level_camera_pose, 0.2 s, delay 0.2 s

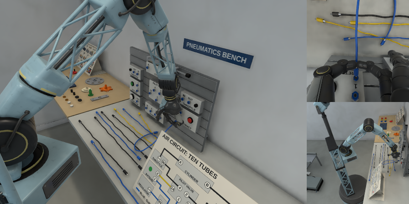R 141 621 878, 17 98 14, -63 0 78, 0, tips 0 -15 158, 30 95 177, 0 6 161, -30 95 176. Base. Camera 769, 3 49 87, 100 -5 0
R535655470517598514437500578000t500500500i500500500m500500500r500500500 B500500500

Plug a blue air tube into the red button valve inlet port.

R537656471517597514437500578000t500517488i500501500m500472478
